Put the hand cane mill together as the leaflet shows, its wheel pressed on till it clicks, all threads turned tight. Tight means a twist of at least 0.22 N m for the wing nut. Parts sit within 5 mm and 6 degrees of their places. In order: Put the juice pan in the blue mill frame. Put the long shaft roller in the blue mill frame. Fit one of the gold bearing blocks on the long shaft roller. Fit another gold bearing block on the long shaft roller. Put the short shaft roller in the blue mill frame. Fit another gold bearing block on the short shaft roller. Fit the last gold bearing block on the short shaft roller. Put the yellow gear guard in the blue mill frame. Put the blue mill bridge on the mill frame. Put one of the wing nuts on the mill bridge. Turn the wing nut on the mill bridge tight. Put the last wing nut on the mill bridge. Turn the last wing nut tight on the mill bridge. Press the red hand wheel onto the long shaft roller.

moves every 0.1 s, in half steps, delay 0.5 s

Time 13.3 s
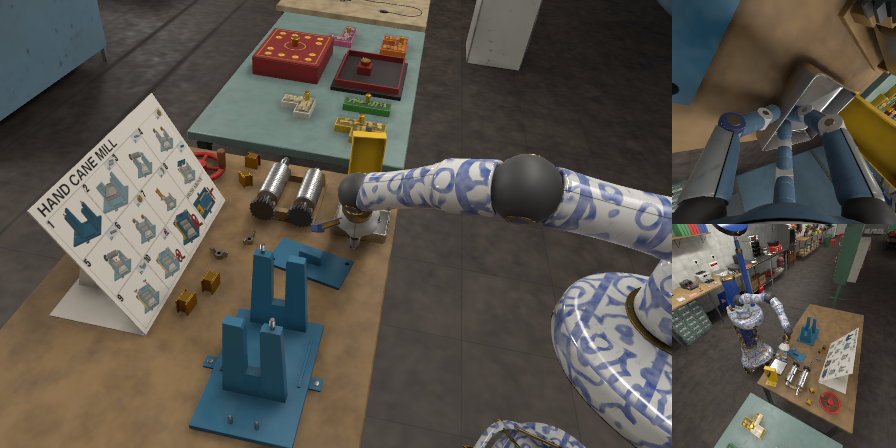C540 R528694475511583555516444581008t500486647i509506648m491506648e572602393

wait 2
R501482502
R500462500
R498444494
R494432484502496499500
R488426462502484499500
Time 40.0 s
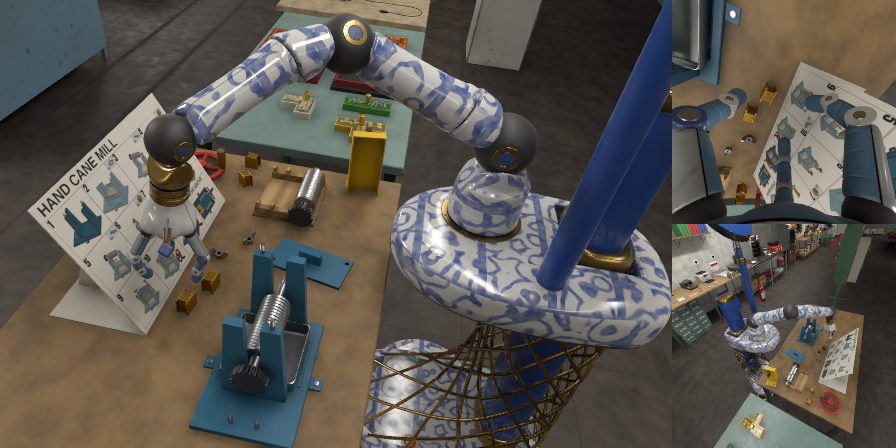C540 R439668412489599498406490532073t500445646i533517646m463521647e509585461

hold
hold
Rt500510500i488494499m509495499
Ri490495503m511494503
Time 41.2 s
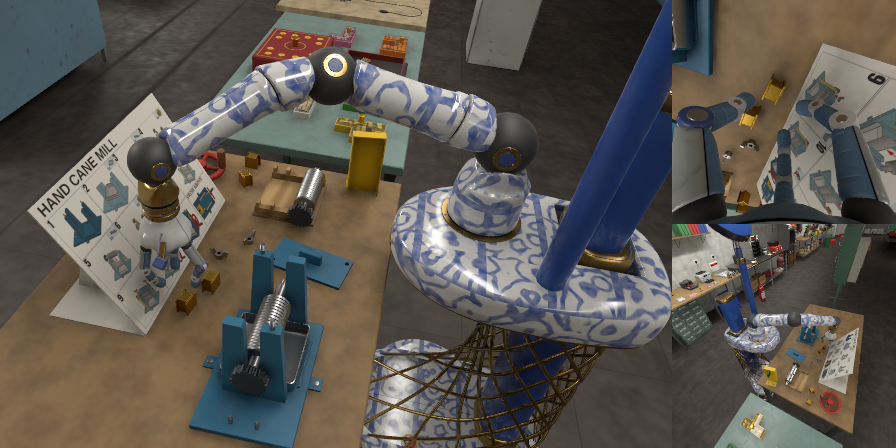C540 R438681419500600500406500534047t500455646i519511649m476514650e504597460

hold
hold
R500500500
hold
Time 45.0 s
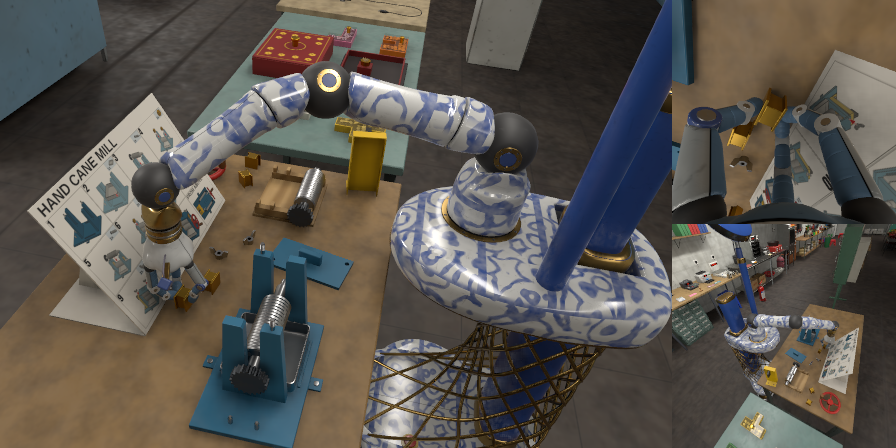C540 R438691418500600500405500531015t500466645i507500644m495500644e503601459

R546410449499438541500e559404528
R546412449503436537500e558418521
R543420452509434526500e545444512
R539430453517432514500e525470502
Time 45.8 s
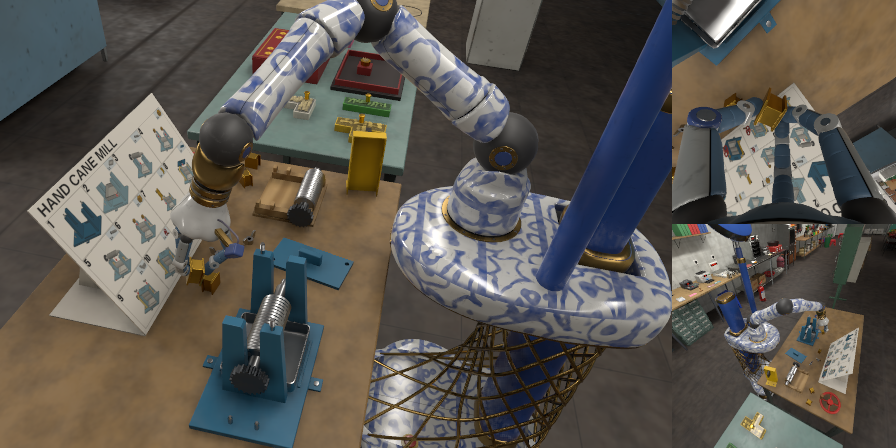C540 R451657402466594491411465472015t500465645i507500644m495500644e519568467

R561484421538454459500
R559496422537458460500
R555504429531464465500e488564373
R548506437523470475500e500556394
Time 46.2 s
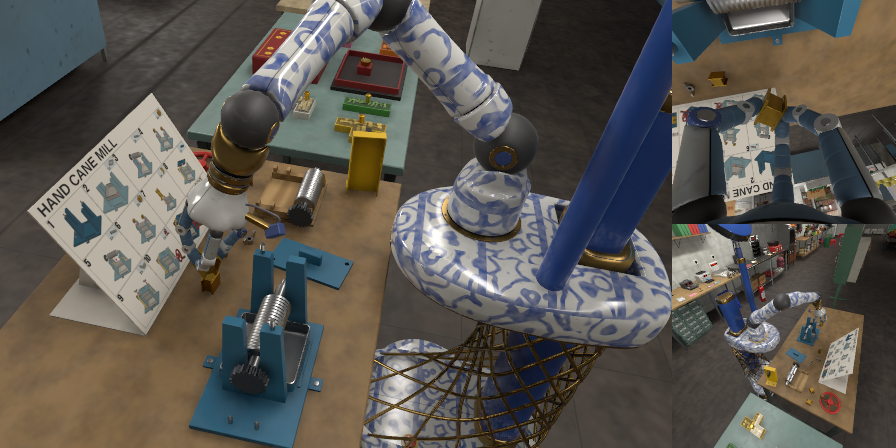C540 R460644391470595493436474428015t500465645i507500644m495500644e521565463

R536514456514478485500
R526520472506486492500
R514522485503494497500
R506520495
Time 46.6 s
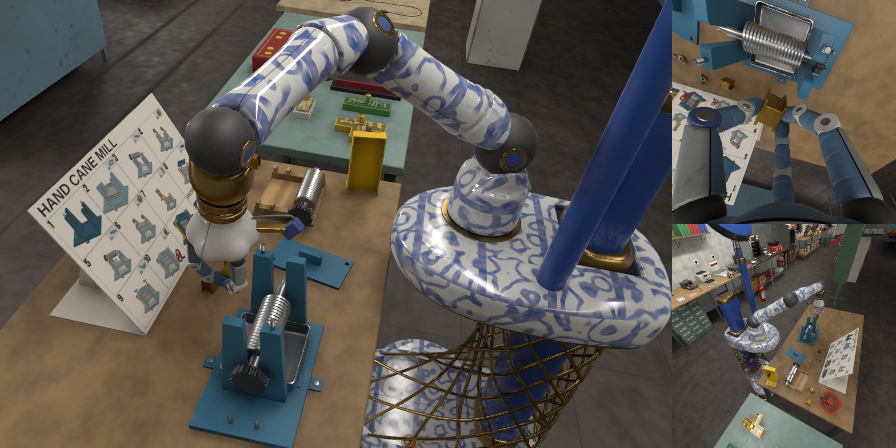C540 R472639376496599515464512408015t500465645i507500644m495500644e515575438

R500512500500500500500
hold
hold
hold
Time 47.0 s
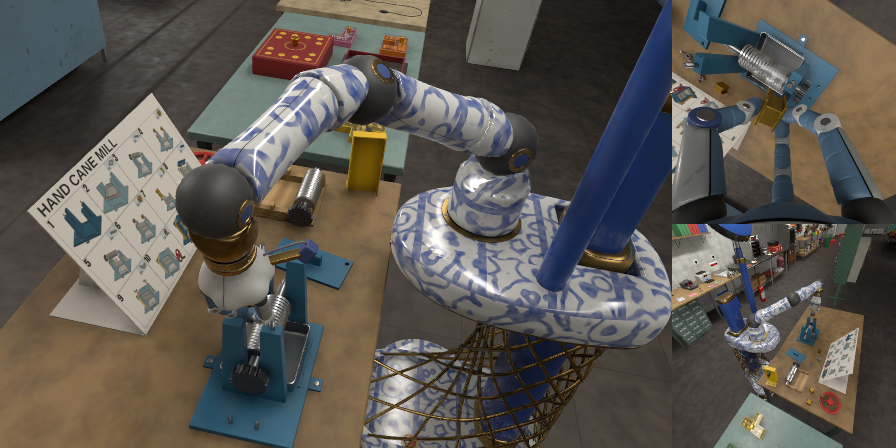C540 R481642366505596527483527405015t500465645i507500644m495500644e515584422

hold
R496506495500504500500
R494512490500508500500
R495514491
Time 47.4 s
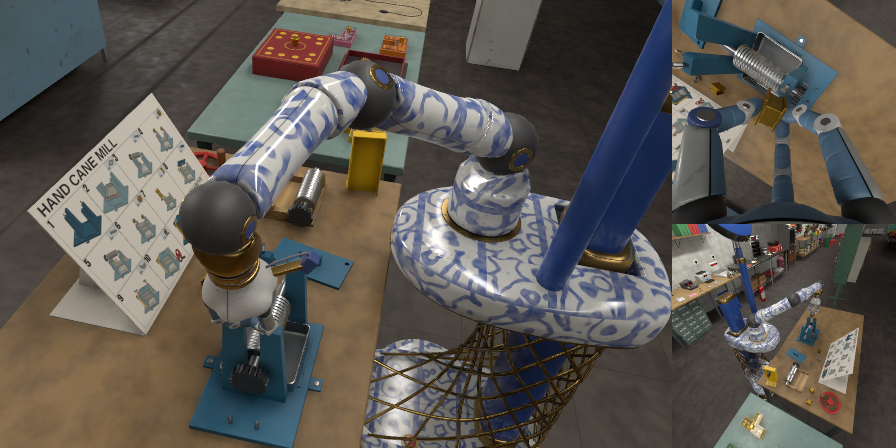C540 R481645365506596527484528405015t500465645i507500644m495500644e515585421

R497510497
R500504503
R500502503
R500500503
R501498504498500501500
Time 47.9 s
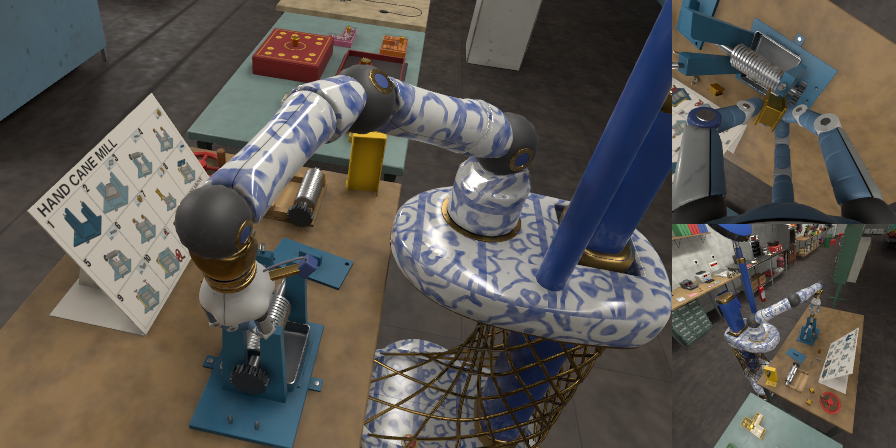C540 R480646364506596527481527406015t500465645i507500644m495500644e515586419

R501498507489500502500
R501498510477500504500
R502498511471500506500
R502496509470500505500
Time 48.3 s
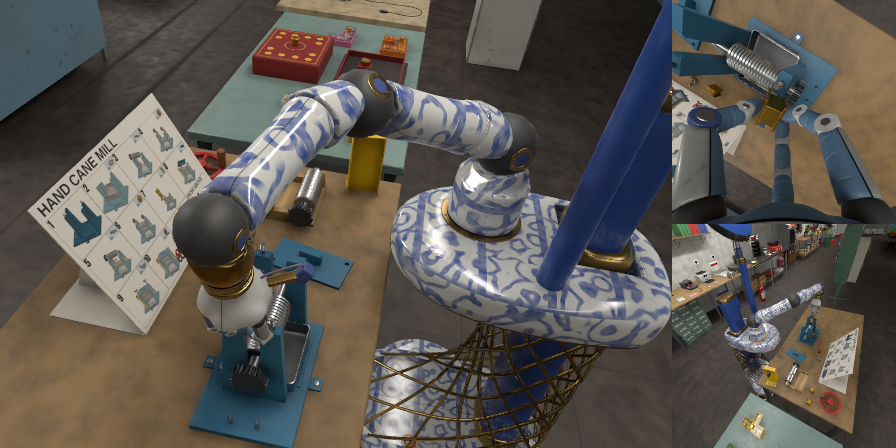C540 R480648364507596527480527406015t500465645i507500644m495500644e515587419

R501498507476500503500
R500498506483502502500e494496545
hold
R501498502497500500500
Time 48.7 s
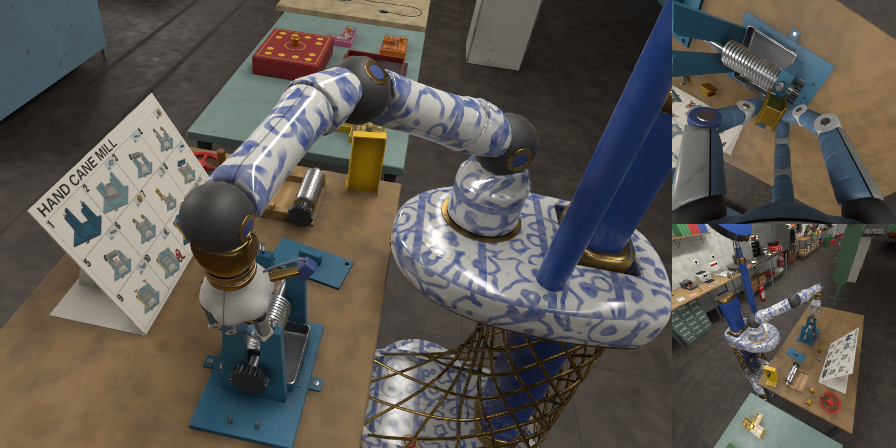C540 R480649365505598519480519404015t500465645i507500644m495500644e513584427

hold
hold
R500514500
R500530500
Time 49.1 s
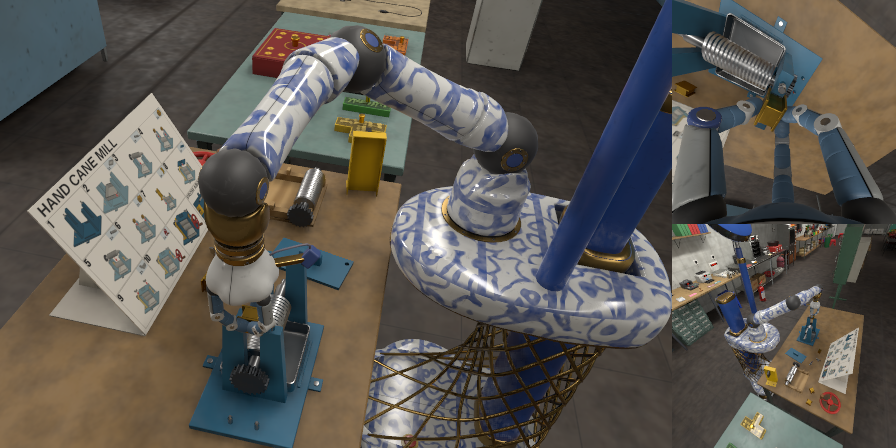C540 R480649366502600501479501402015t500465645i507500644m495500644e512580440

R500544500
R500550500
R502552499
R502552499
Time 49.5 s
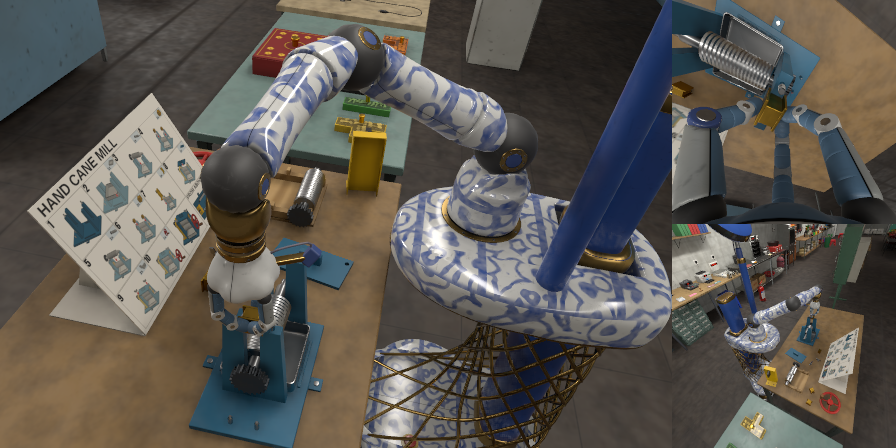C540 R481649366502600500480500402015t500465645i507500644m495500644e512580441

R500542500e490522501
R500534500e490520501
R500524500e494512500
R503518500e497508500
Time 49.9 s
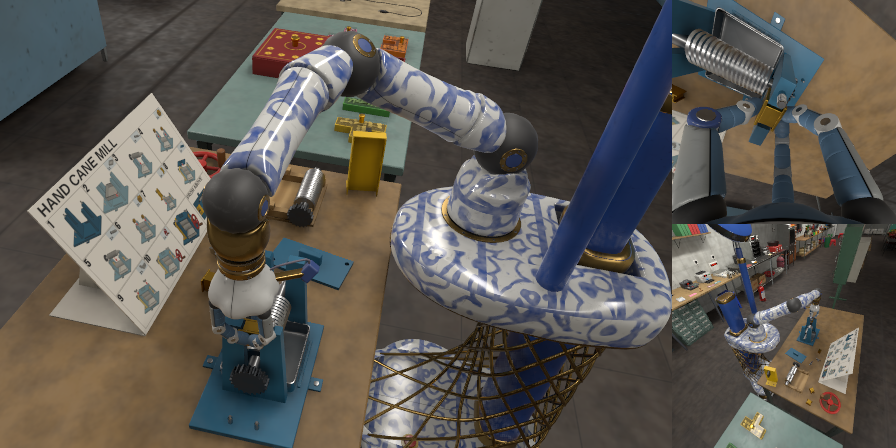C540 R480658366502600500479500402015t500465645i507500644m495500644e510583441

hold
R500500500
hold
hold
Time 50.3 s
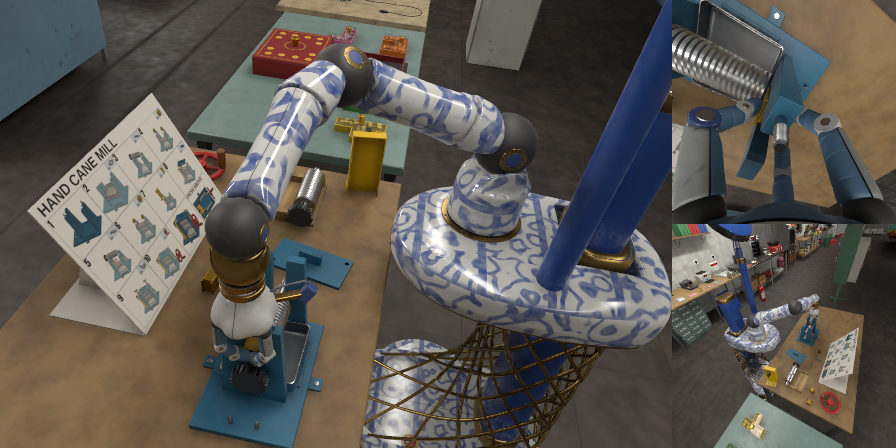C540 R480667366502600500480500402015t500465645i507500644m495500644e508587441

Rt500512497i498501500m501501500
Rt500501500i499500500m501500500
R500496500t500499500i501500500m499500500
R500492497t500498500i502499499m498499499
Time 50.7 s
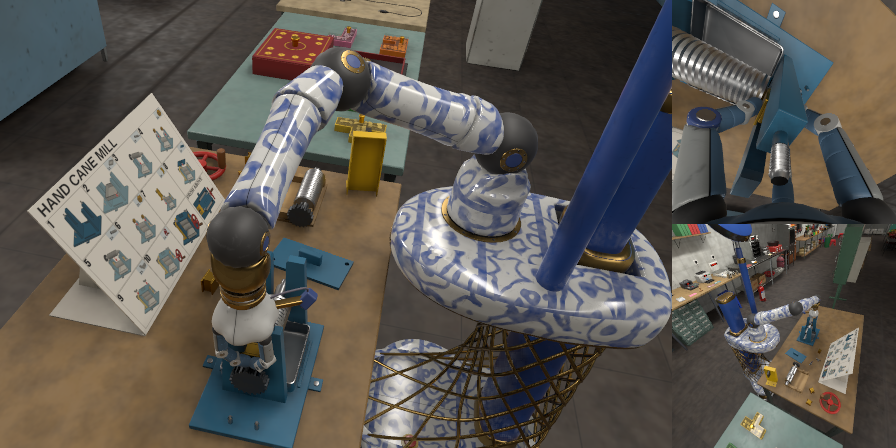C540 R481670366502600500480500402015t500465645i507500644m495500644e507588441

R500480500t500498500i502500499m498500499
R501464502t500498499i502501499m498501499
R501446502t500491500i511508501m488508501
R498434501t500486501i521515502m479514502
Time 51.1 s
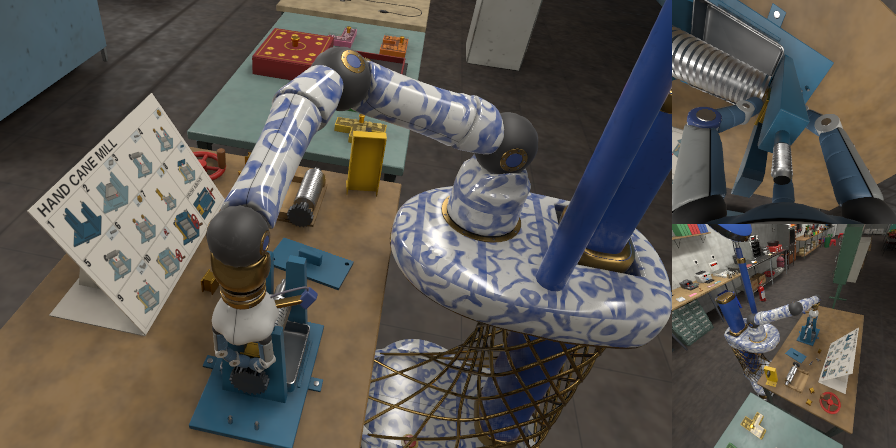C540 R481670366502600500480500402017t500464646i507501646m494502645e507588441

R500430500i523516502m476516502
R500426503t500494500i517512501m482512501e513474502
R496418514498500501500t500501500i509507500e513470515
R491416532497500505500t500503500e519460534
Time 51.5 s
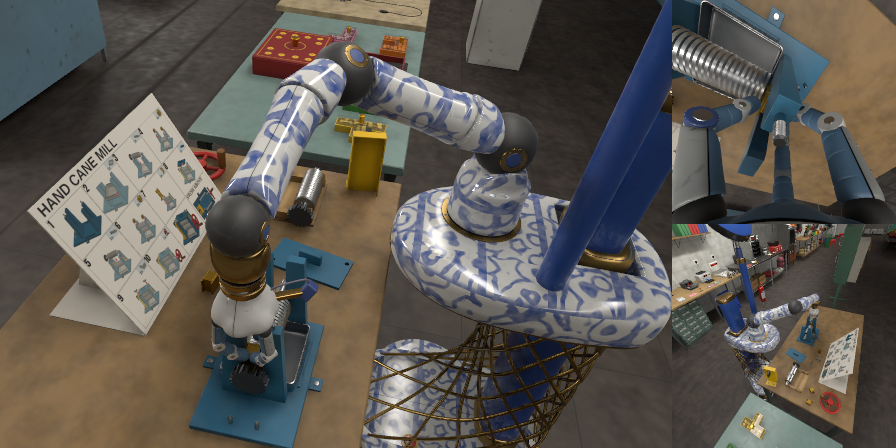C540 R481664366502600499480500402022t500461645i510501644m492502644e508586441

R481442570492500512500t500504500e523454578
R471476604489502520500t500504500m499501500e530454617
R467496624487502527500t500504500e543456635
R467500627488500532500t500504500e557460630
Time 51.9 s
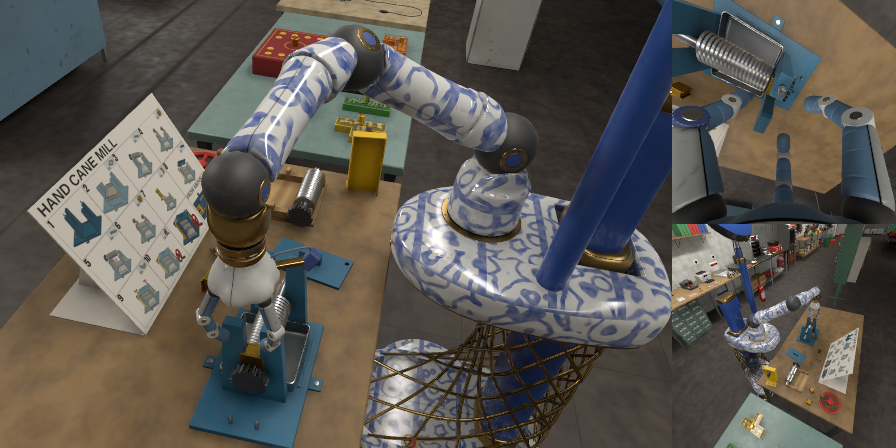C540 R481648366502600499480500402067t500449646i532517647m468518646e511580441

R467500627490502535500t500505500e570462617
R467500627495502536500t500505500e577466600
R467500627500504537500e579468585
R467500627503504537500e579472569
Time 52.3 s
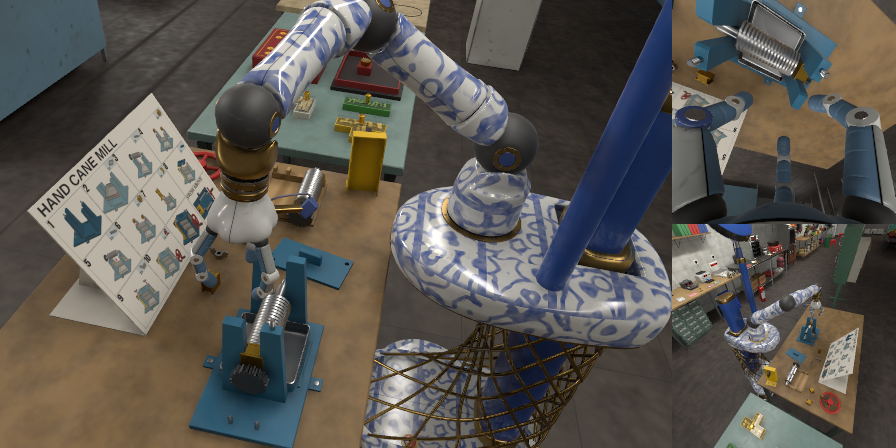C540 R475639383490599493479491403068t500453646i534520646m466519646e516570457

R467500627508504533500e573478553
R466500625511506528500e562484538
R464500624514506519500e549492532
R466502625516506512500e536500530
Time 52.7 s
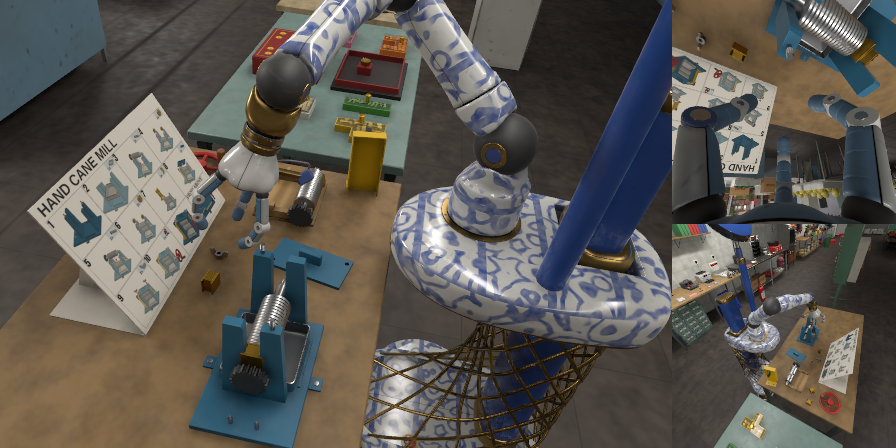C540 R467639410464592486483479404064t500459647i534520646m465520646e531562483

R468506625515508503500e522510531
R473512624515508493500e509520532
R480522626514506483500e499530535
R488532624512504477500e492540536
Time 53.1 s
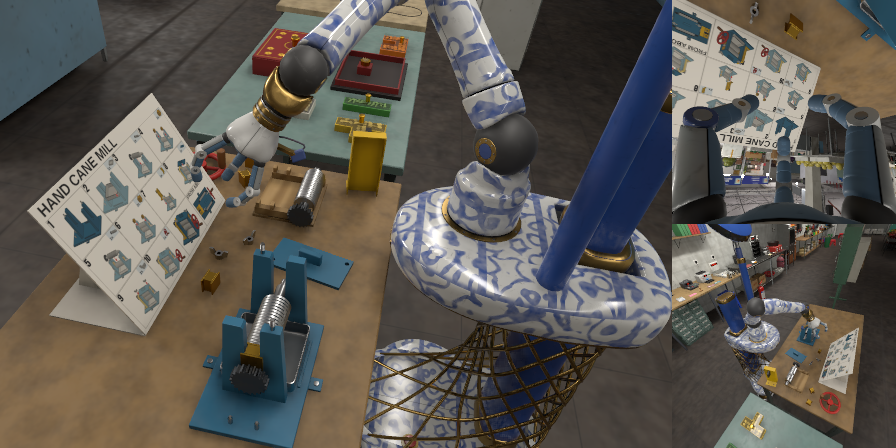C540 R459639437444583492485481403064t500460647i534520646m465520646e546558495

R497544619506504471500e487546537
R505554615504504468500e480554535
R510560613501502465500e476560534
R512562611497502463500e471566531
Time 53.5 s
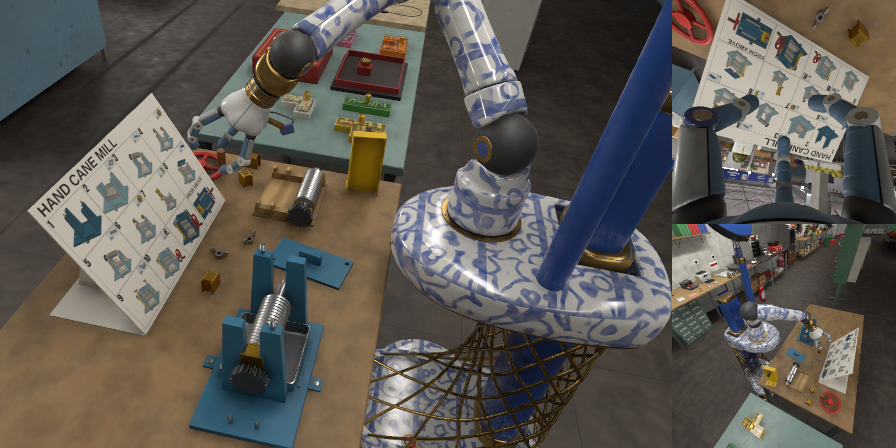C540 R452641464445583504481491402064t500460647i534520646m465520646e552560503

R513564613494502463500e467570526
R515564612492500467500e466572522
R515562609492500472500e469572516
R514560604492500478500e469570511
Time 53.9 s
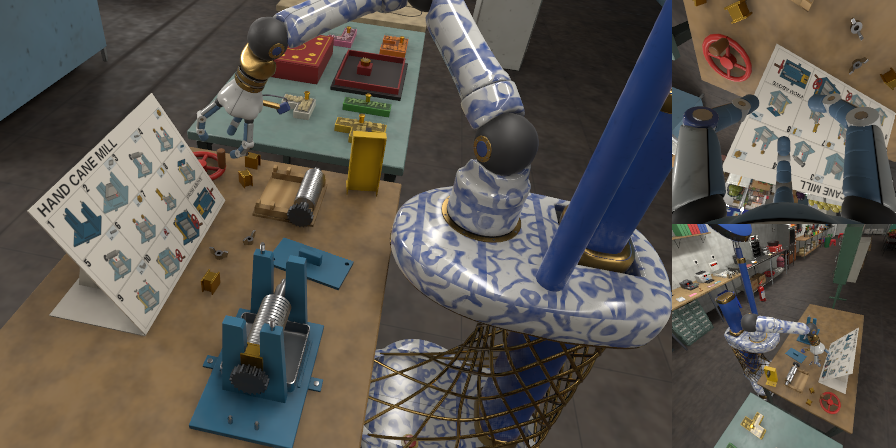C540 R452651490464593509477500403064t500460647i534520646m465520646e549570511

R513554595494502484500e474562507
R510548582498502491500e480552504
R507542563502500496500e487542503
R505536543502500499500
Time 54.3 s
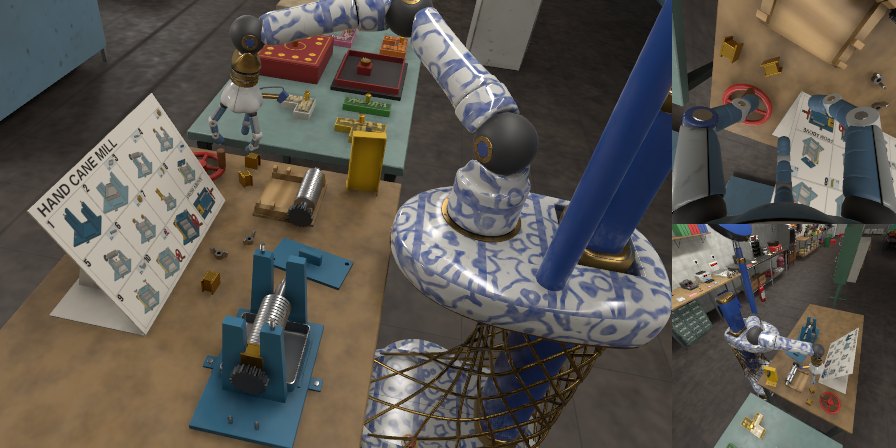C540 R455665515489599504478501403064t500460647i534520646m465520646e543585518

R503530524
R499522508
hold
R499502498
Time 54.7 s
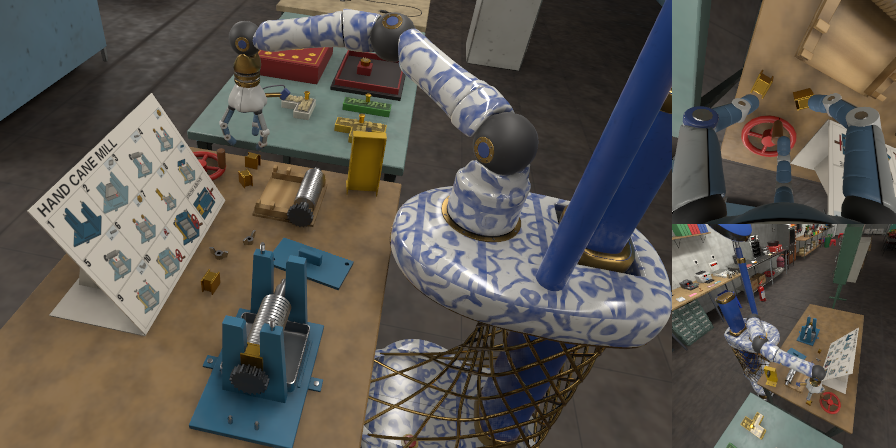C540 R458676534500600499477499403064t500460647i534520646m465520646e537599519

hold
hold
Rt500495500i491495500m508495500
Ri490495503m510495503
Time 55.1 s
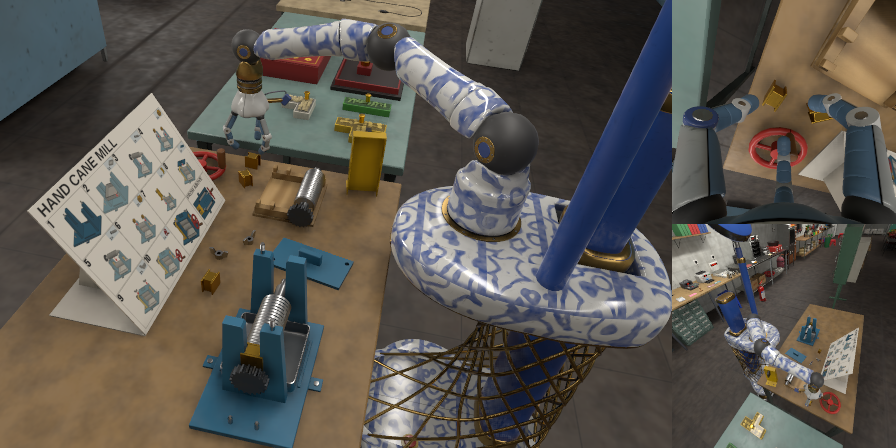C540 R458682538501600499477499403064t500460647i534520646m465520646e536605520

Ri490495503m510495503
Ri489494502m511494502
Ri486492499m514492499
Ri486492497m514492497
hold
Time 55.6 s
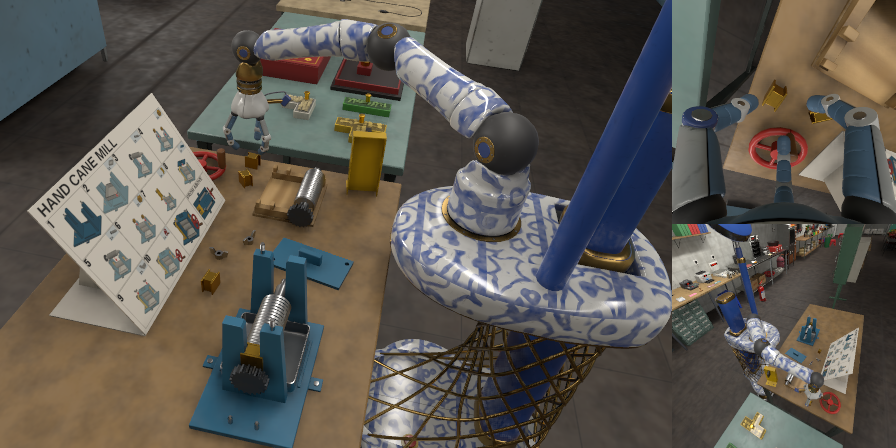C540 R458682538500600500477500403060t500458647i531518647m469518647e536605520

hold
hold
R499510498500502500500m501499500
R497522497500504500500
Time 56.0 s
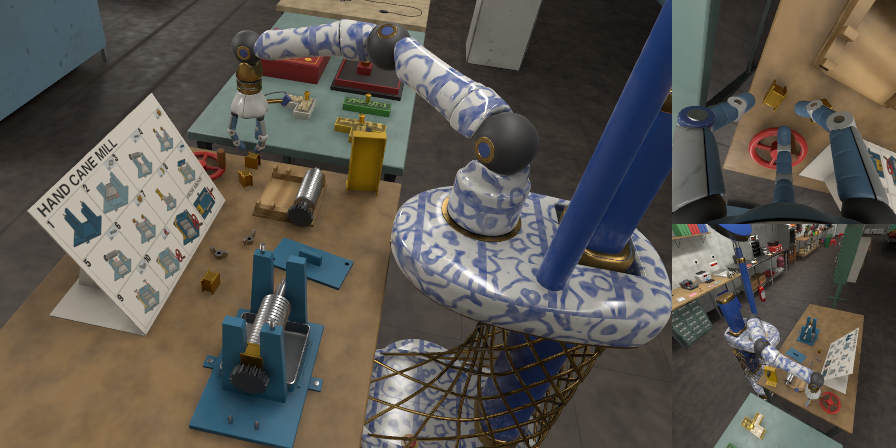C540 R458682538500600500477500403041t500455647i517510649m482511649e536605520

R496534495500506500500
R496540495500506500500
R496536498
R500530500
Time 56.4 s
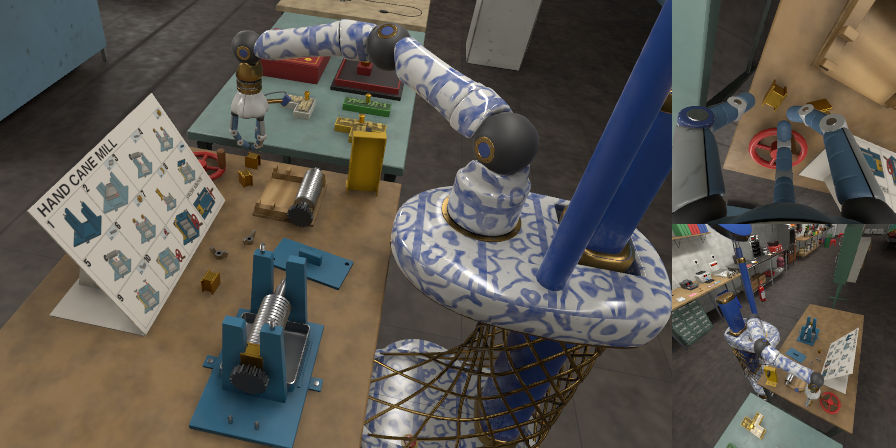C540 R458682538500600500477500403031t500455647i510506647m489506646e536605520

R500520500
R500514500
hold
hold
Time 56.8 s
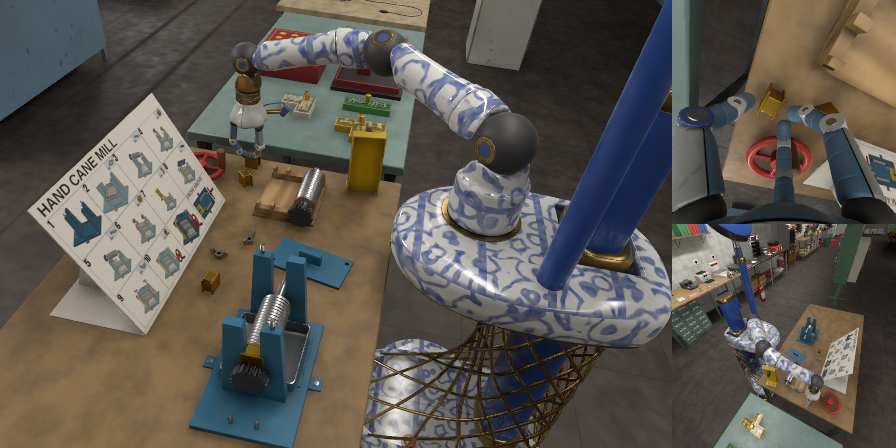C540 R457690537500600499473499404030t500455647i510506647m490506647e535608519

hold
Rt500517500i494496497m507496497
R500500500
hold
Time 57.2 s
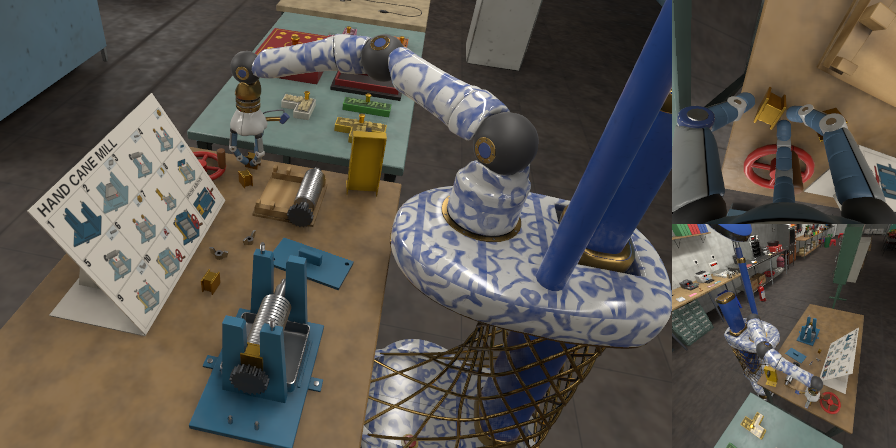C540 R457694538500600499473499404030t500455647i510506647m490506647e534611519

Rt500510499i497498499
Rt500513498m505497498
Rt500516496i495496498m507495496
Rt500518495i492493497m509492495
Rt500518493i489490494m511488493
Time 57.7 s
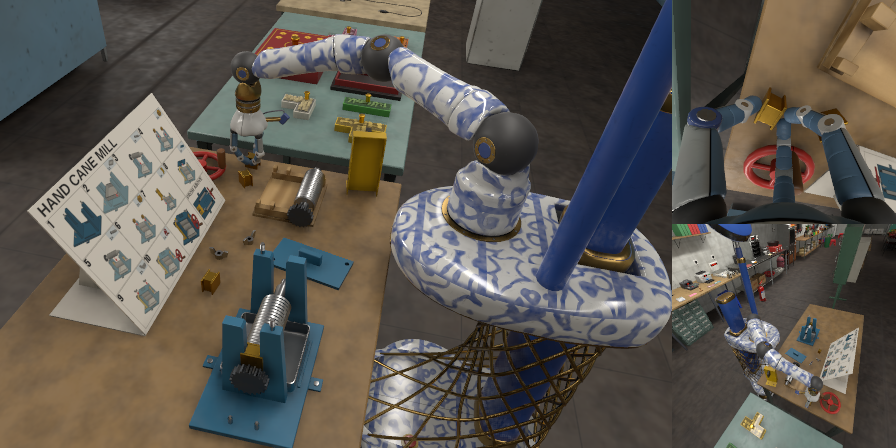C540 R457694538500600499473500404017t500466647i507504645m493504645e534611519

Rt500518491i487487491m512485490
Rt500519490i485484488m514483487
hold
hold
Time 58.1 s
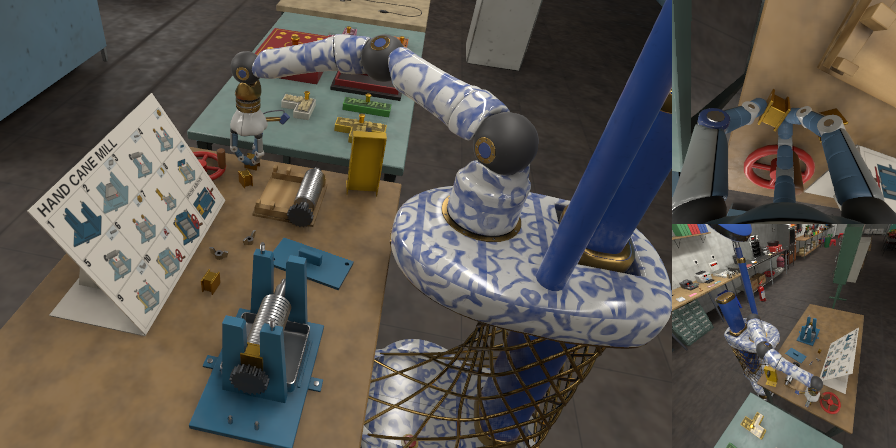C540 R457694538500600499473500404016t500470648i507506646m494506646e534611519

R500484500
R502464499
R504446489
R507438475501500502500e522456507
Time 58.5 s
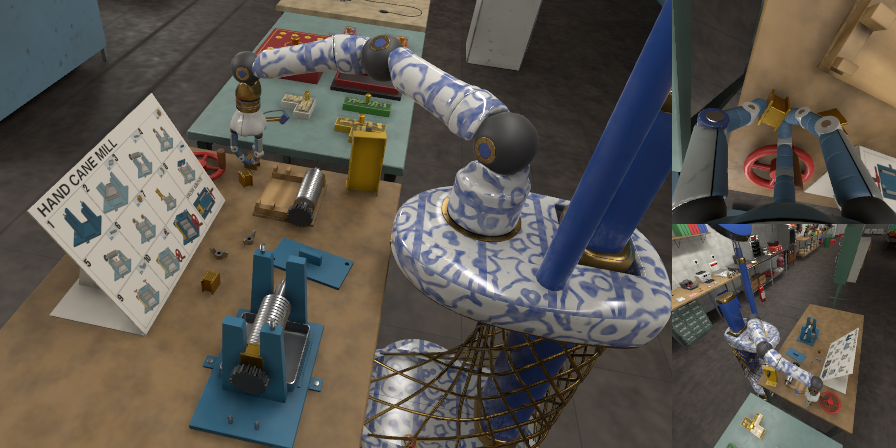C540 R457694538500600499473500404014t500469647i506504646m494504646e534611519

R517440446507498505500e544440514
R530448418512498511500
R537450399516498521500
R540450391518498530500
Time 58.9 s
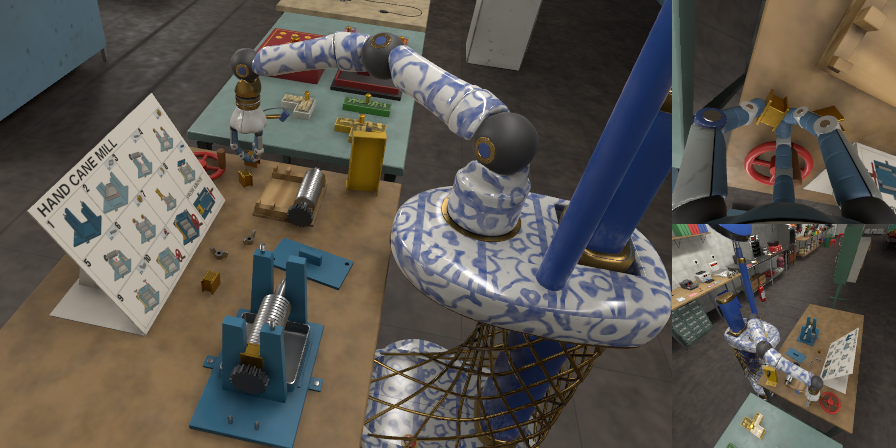C540 R457691537500600499473500404014t500468647i505503646m494503646e535609519

R543450391516498537500e568396481
R543450391513498539500e564404471
R543450388506496537500e554414461
R542450384501494531500e546426458
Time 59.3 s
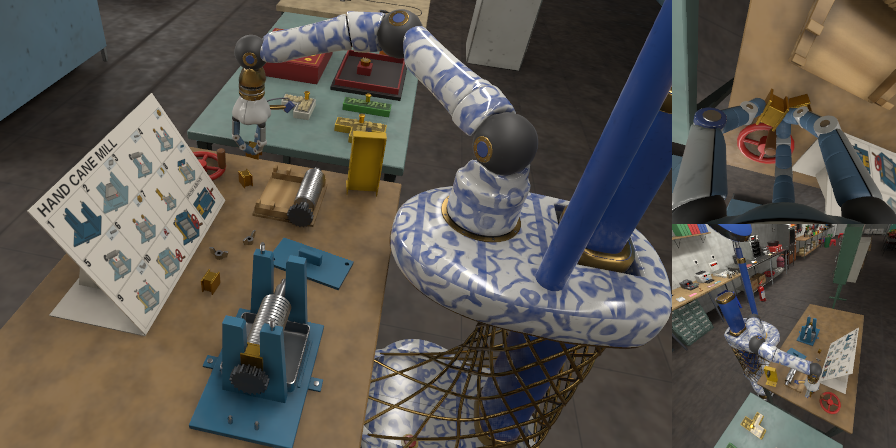C540 R461679527496600504474503404014t500468647i505503646m494503646e543596522

R542450384493494517500e535444461
R541450385487494503500e526458466
R539448387483494493500e515470474
R538448385483494483500e500480479
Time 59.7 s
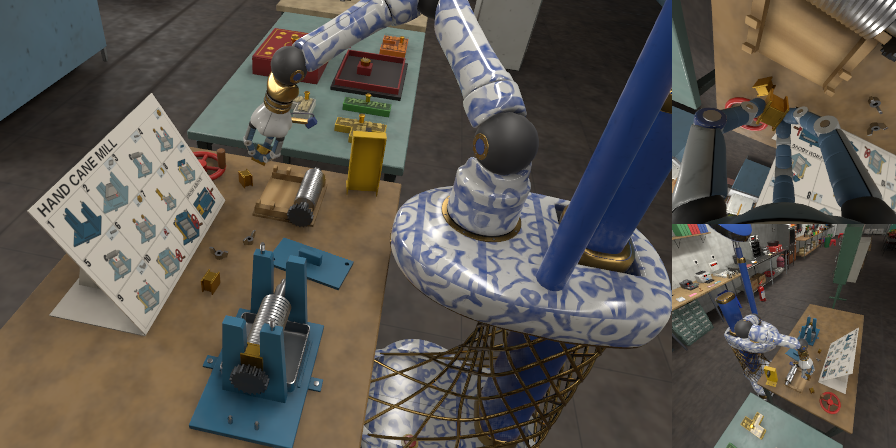C540 R470669504471594516474508404014t500468647i505503646m494503646e557573518

R536448386487494476500e482486476
R535448385494494471500e461490467
R532452387504496465500e431488448
R528456389513498460500e409488425
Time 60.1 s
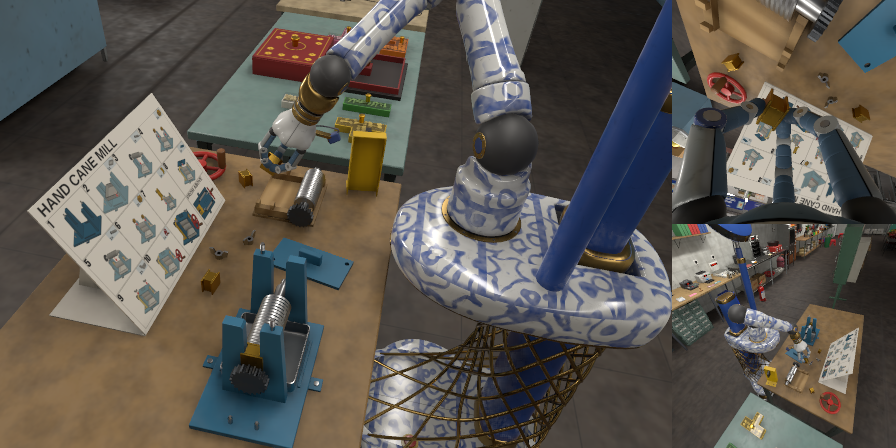C540 R480658479457590512477502403014t500468647i505503646m494503646e565559509

R517462382515498466500e404492408
R506468373515498474500e405502400
R492478372513500481500e401518395
R478490376512500484500e401532392
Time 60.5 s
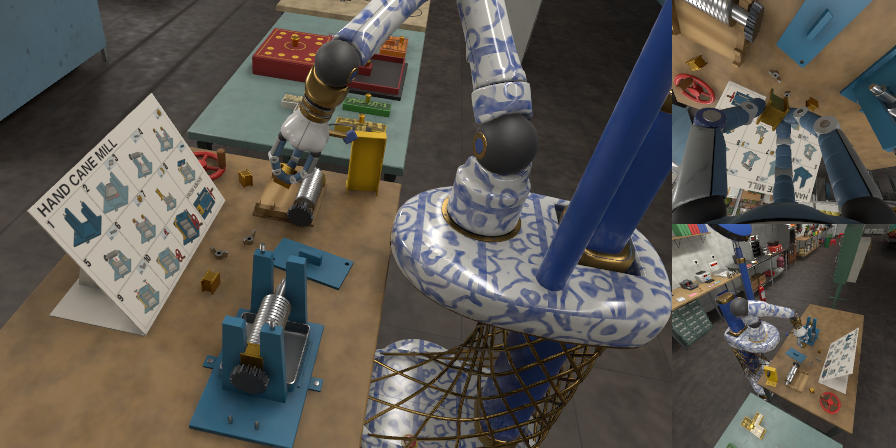C540 R489648455471596504479498402014t500468647i505503646m494503646e562555502

R472498392512500487500e414542397
R473502407511498491500e430544407
R479512430506498495500
R488522455504500499500
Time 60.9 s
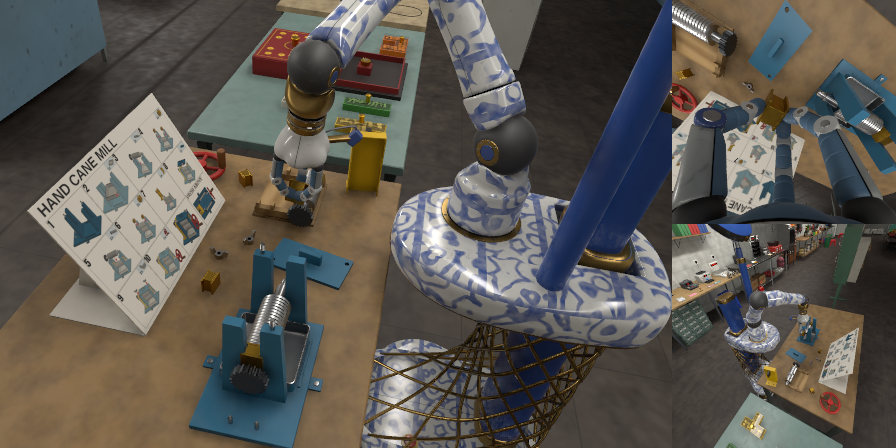C540 R493640431494599515481514403014t500468647i505503646m494503646e543553484

R494524478
R499518493
R500508500
hold
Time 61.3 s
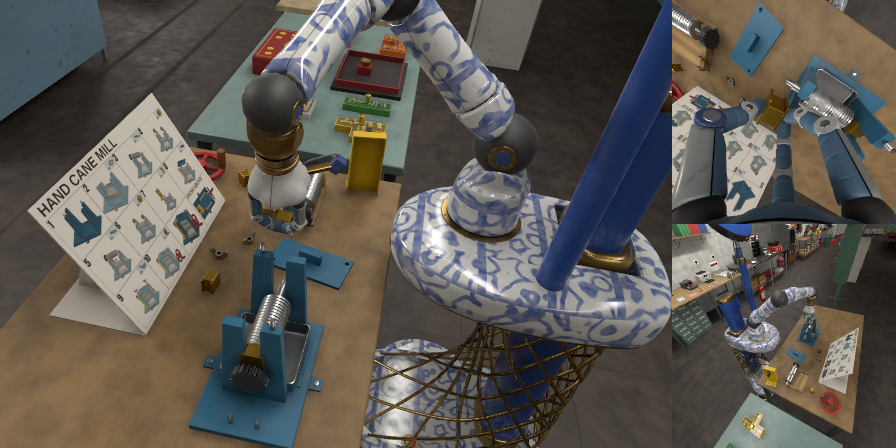C540 R488639408504597525483525405014t500468647i505503646m494503646e524561462

hold
hold
hold
R503508500497500497500
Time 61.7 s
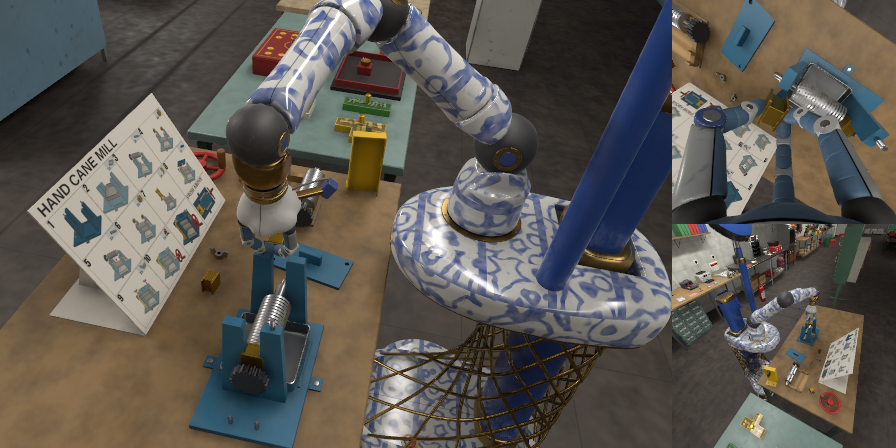C540 R487644401505596527483527405014t500468647i505503646m494503646e520566456

R507518499498500494500
R506518500
R502512499
R501506502
R501502504
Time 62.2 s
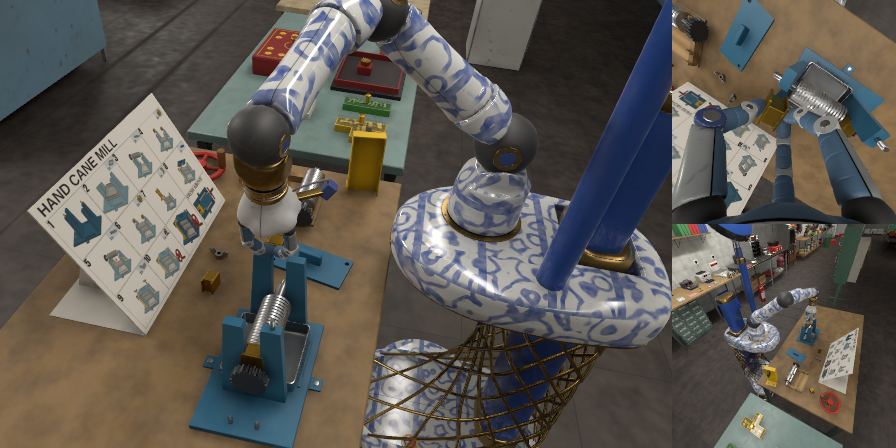C540 R487644401505596526483527405014t500468647i505503646m494503646e520566456

hold
R500498503497500500500
R501498507487500501500
R502498511477500504500
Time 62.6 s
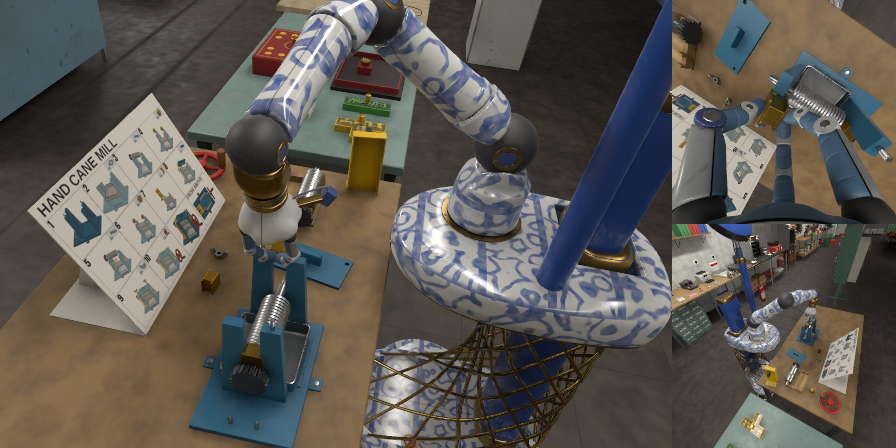C540 R488648401507596525484526405014t500468647i505503646m494503646e519567456

R502498511471500506500e518492566
R501500510471500506500
R501500510476500503500
R502498506483500502500
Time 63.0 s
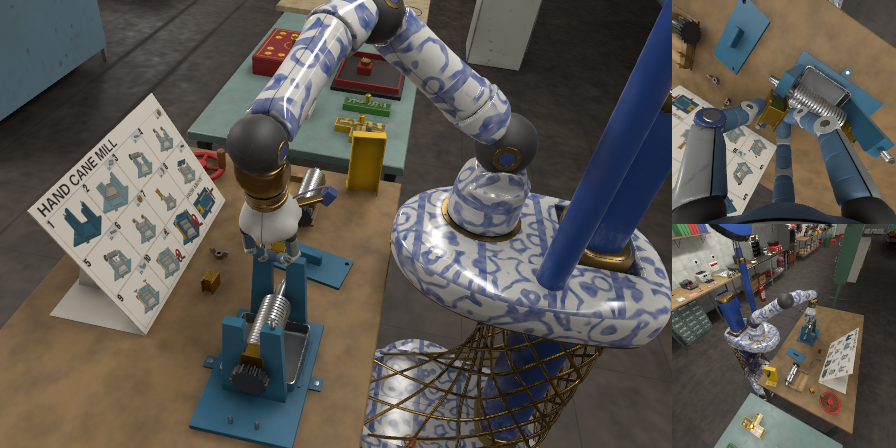C540 R488648402507597523484524404014t500468647i505503646m494503646e519567457

hold
R500498500497500500500
hold
hold
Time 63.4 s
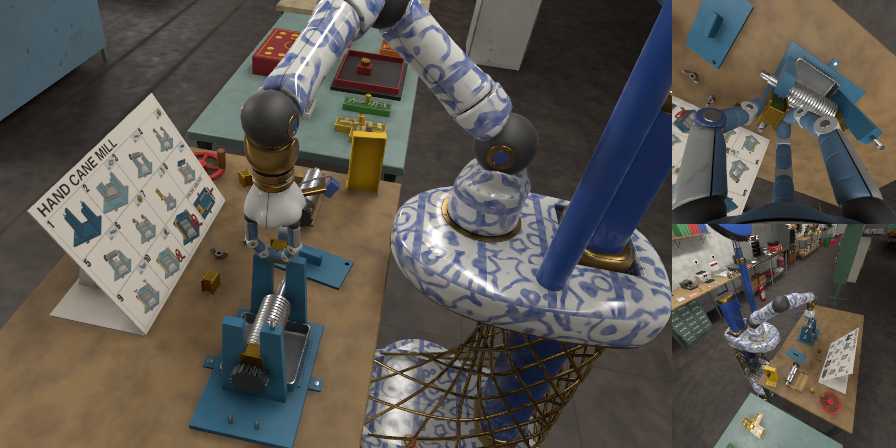C540 R488648404504600504484504401014t500468647i505503646m494503645e522565470

R500514500
R500532500
R500544500
R501550502
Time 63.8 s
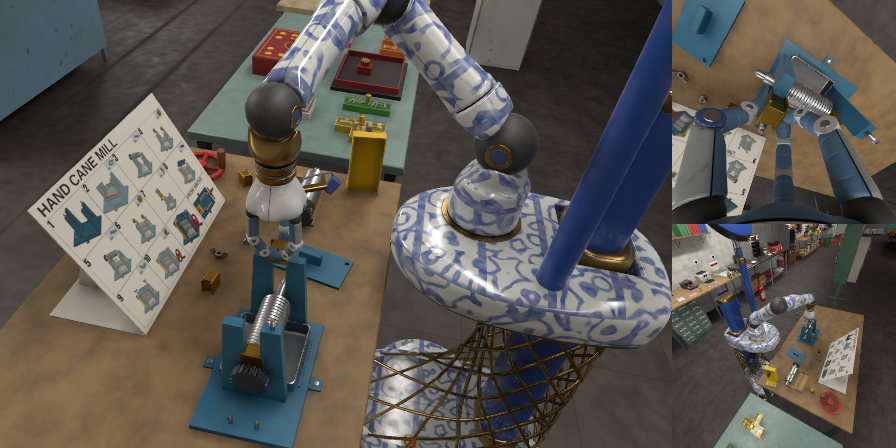C540 R488648404503600498484498401014t500468647i505503646m494503646e524565475

R500552500
R500552500e482524497
R500544500e483522499
R500534500e487516498
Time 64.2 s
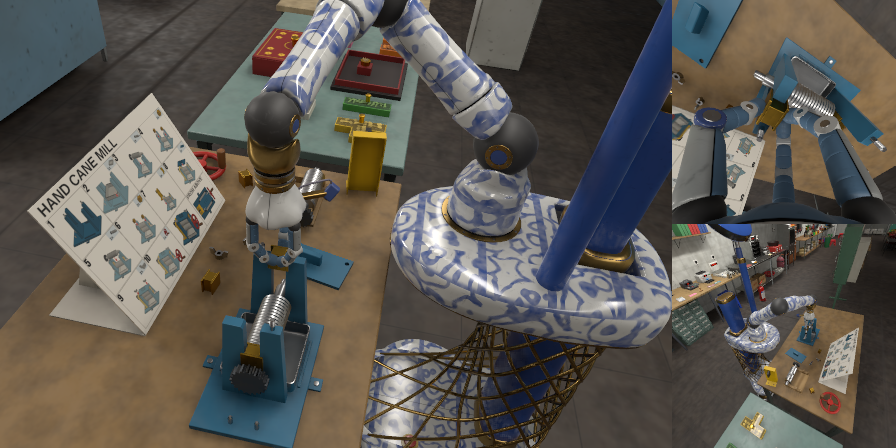C540 R488653404504600498484498401014t500468647i505503646m494503645e523566474

R500524500501500502500e492510497
R500516500
R500508500
hold
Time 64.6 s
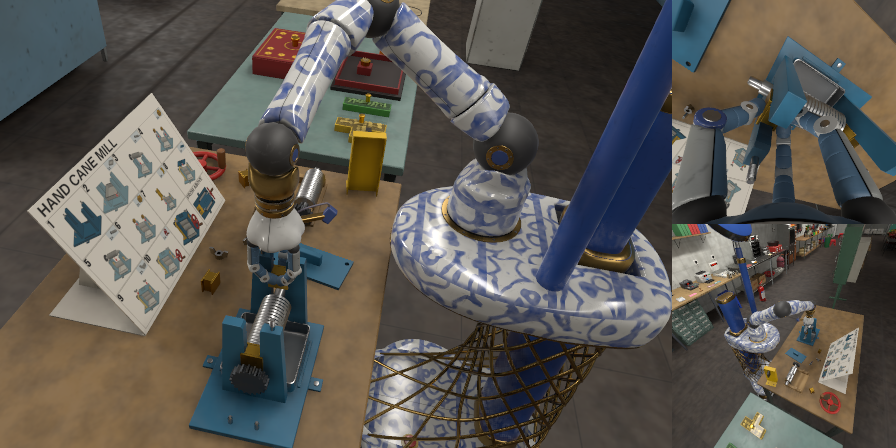C540 R488665404504600498484498401014t500468647i505503646m494503645e519571474

hold
hold
Rt500502500i499500499m501500499
Rt500499500i501500500m499500500
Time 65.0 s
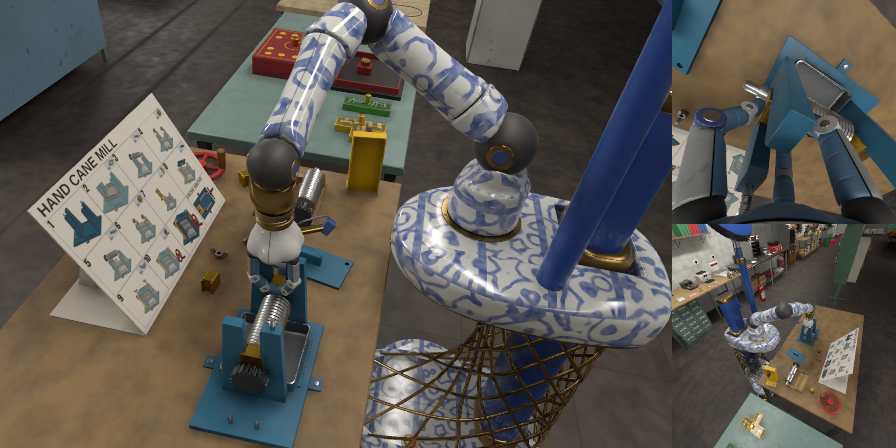C540 R488670404503600498484499401014t500468647i505503646m494503645e517574473

R500496500i502500500m499500500
R500492500t500499500i502500500m498500500
R500480500t500499500
R501464502t500498499i502501499m498501499
R501444502t500493499i510506500m489507500
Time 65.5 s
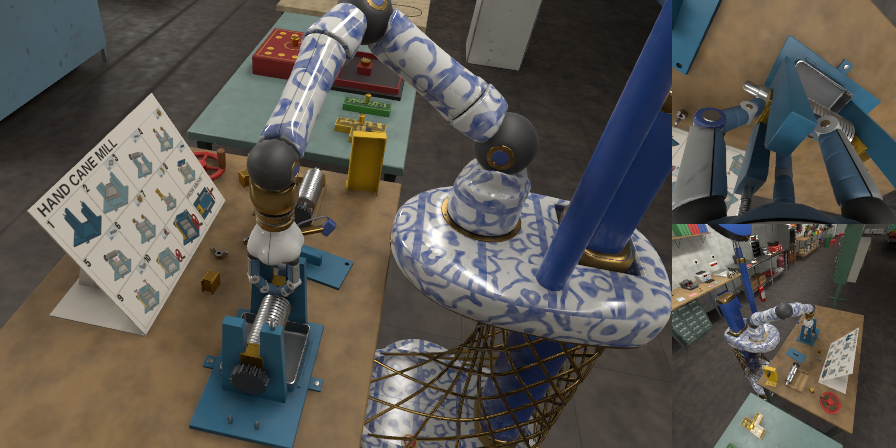C540 R488670404503600498484499401016t500467647i506504646m493504646e517574473

R500432500t500488500i520512501m479513501
R500426500500502500500t500484500i525515501m475515501e522474507
R501428507498506501500t500483500i524514500m477514501
R505444536498516507500t500482500i521512500m480512500
